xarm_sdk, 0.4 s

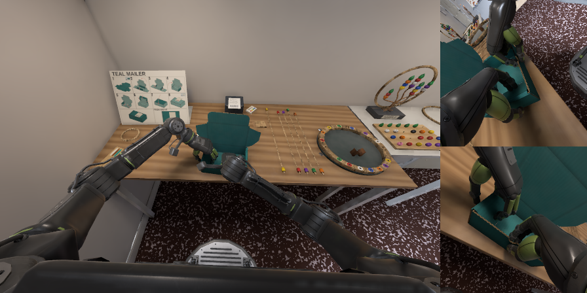R 438 -7 845, 3 6 -100, 100 -2 3, 0, tips 15 39 124, 23 51 124, 5 49 124, -10 43 56, -22 42 51. L 490 85 848, 2 -1 -100, 3 100 -1, 44, tips 15 -18 124, 24 -76 125, 7 -78 126, -10 -40 66, -22 -39 60. Base. Head 2 50. Camera 97 2 1418, 64 2 -77, 4 -100 0
right.set_servo_cartesian([438.4, -6.8, 844.8, 178.6, -3.3, 89.1])
right.set_gripper_position(0)
right.move_thumb(15.1, 38.7, 123.6)
right.move_index(23.0, 51.2, 124.2)
right.move_middle(5.3, 49.5, 124.4)
right.move_ring(-9.9, 42.9, 56.0)
right.move_little(-21.9, 42.1, 50.7)
left.set_servo_cartesian([490.0, 85.3, 847.9, -179.6, 0.9, 178.3])
left.set_gripper_position(393)
left.move_thumb(15.4, -17.8, 124.1)
left.move_index(23.6, -76.4, 125.1)
left.move_middle(6.5, -77.9, 125.7)
left.move_ring(-9.8, -40.0, 66.4)
left.move_little(-21.6, -39.2, 60.0)
base.move(0.0, 0.0, 0.0)
head.move(2.0, 50.0)

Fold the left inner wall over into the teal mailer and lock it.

right.set_servo_cartesian([436.8, -6.2, 835.0, 179.2, -3.2, 89.1])
right.move_thumb(19.1, 70.0, 107.0)
right.move_index(20.1, 38.3, 118.3)
right.move_middle(4.9, 34.7, 116.0)
right.move_ring(-10.0, 43.2, 55.9)
right.move_little(-21.6, 42.2, 50.6)
left.set_servo_cartesian([499.2, 84.8, 841.1, -189.4, 0.8, 174.7])
left.set_gripper_position(334)
left.move_thumb(15.4, -21.7, 124.1)
left.move_index(23.7, -73.4, 125.1)
left.move_middle(6.3, -77.0, 125.7)
left.move_ring(-9.8, -40.2, 65.8)
left.move_little(-21.5, -39.2, 60.1)
base.move(0.2, 0.1, 0.0)
